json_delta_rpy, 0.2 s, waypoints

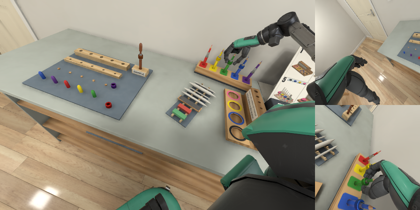R 441 -710 916, 5 -13 -99, 91 41 -1, 23, tips 15 28 124, 23 65 125, 6 66 125, -10 41 61, -21 40 56. L 484 287 1290, 0 0 -100, -95 -30 0, 96, tips 15 12 123, 21 -106 124, 4 -106 125, -13 -107 122, -28 -104 102. Base. Head -32 39. Camera 165 -46 1210, 50 -42 -76, -52 -84 12

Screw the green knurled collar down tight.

{"right": {"position": {"x": 0.5, "y": 0.5, "z": -0.2}, "rotation": {"roll": 0.4, "pitch": -0.2, "yaw": 6.7}, "thumb": {"thumb_x": 0.0, "thumb_y": -1.0, "thumb_z": 0.0}, "index": {"index_x": 0.0, "index_y": -0.6, "index_z": 0.0}, "middle": {"middle_x": 0.0, "middle_y": -0.9, "middle_z": -0.4}, "ring": {"ring_x": 0.0, "ring_y": 0.0, "ring_z": 3.4}, "little": {"little_x": 0.2, "little_y": -0.2, "little_z": 2.8}}, "left": {"position": {"x": 0.6, "y": 0.7, "z": -0.4}}, "base": {"forward": -0.3, "left": -0.3, "turn_left": 0.0}, "head": {"pan": 0.0, "tilt": -0.9}}
